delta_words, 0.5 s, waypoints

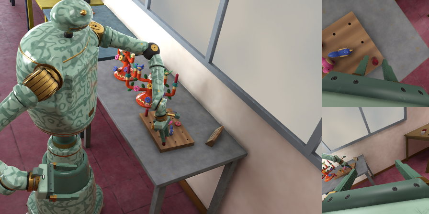R -161 970 777, 94 21 27, 25 12 -96, 110. L 207 1231 1339, 30 95 -12, -38 1 -92, 39. Base. Camera 2112, 9 61 79, 99 -15 0

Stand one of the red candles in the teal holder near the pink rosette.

R up 1 L down 20 tipaway 0 close 26 B500500500
